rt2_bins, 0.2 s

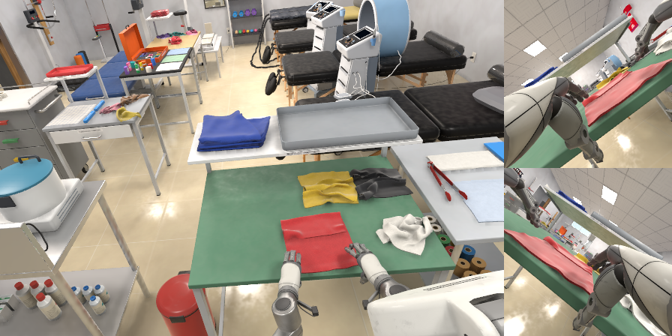R 652 -101 19, 63 13 -77, 75 15 64, 104, tips 9 -10 133, 25 113 135, 7 112 136, -11 113 131. L 651 117 20, 63 -14 -77, -75 16 -64, 104, tips 9 10 133, 25 -112 135, 7 -113 135, -11 -113 131. Base. Camera -103 220 1028, 82 1 -57, -6 -99 -10

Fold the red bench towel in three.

0 128 128 119 128 128 128 0 128 128 128 128 128 128 128 128 128 128 128 128 127 128 119 128 128 128 1 128 128 128 128 128 128 128 128 128 128 128 128 128 128 128
